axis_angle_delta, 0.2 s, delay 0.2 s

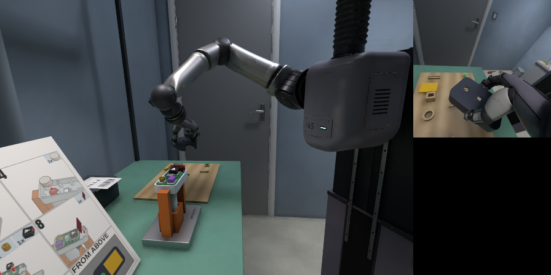R 424 -273 173, 16 -40 -90, -93 -37 0, 53, tips 13 5 105, 21 71 105, 6 70 105, -8 36 47. Base. Camera 499 407 329, -22 -95 -21, -97 23 -4

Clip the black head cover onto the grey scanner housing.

position: 0.9 3.0 0.6; rotation: 0.00 0.00 1.00 19.5; gripper: 3.8; thumb: 0.3 3.7 -0.8; index: -0.2 -2.0 -0.3; middle: -0.1 -1.9 -0.5; ring: 0.0 0.0 0.0
